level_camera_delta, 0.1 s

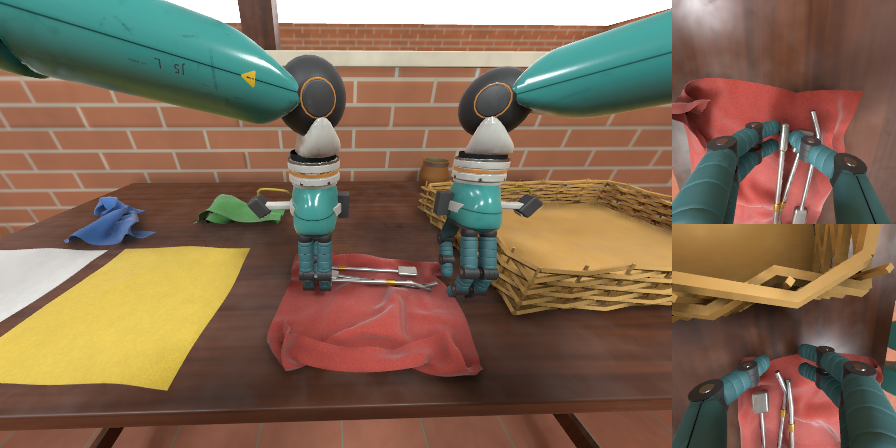R 180 235 260, -1 99 -13, -4 -13 -99, 31, tips 0 -24 146, 12 23 147, -12 23 147. L -26 232 263, 0 100 0, 1 0 100, 10, tips 0 14 145, 12 -12 147, -12 -13 147. Base. Head 0 29. Camera 259, 0 48 88, 100 0 0

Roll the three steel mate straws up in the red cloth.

R500500500500500500501t500500500i500500500m500500500 L500500500500500500514t500508500i500491500m500492500 B500500500
